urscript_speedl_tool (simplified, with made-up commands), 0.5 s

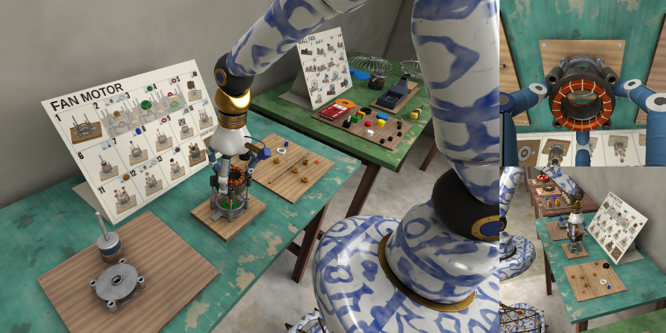R -15 434 506, -1 100 -1, -94 -1 -35, 69, tips 0 -46 146, 38 23 146, -32 19 141. Base. Camera 542, 5 62 79, 100 -8 0

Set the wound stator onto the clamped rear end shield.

speedl(in_tool([0.001, 0.000, 0.030, 0.00, 0.00, 0.00]), a=5)
rq_move(158)
set_thumb([0.000, 0.000, 0.000])
set_index([0.000, 0.000, 0.000])
set_middle([0.000, 0.000, 0.000])
set_base([0.000, 0.000, 0.000])
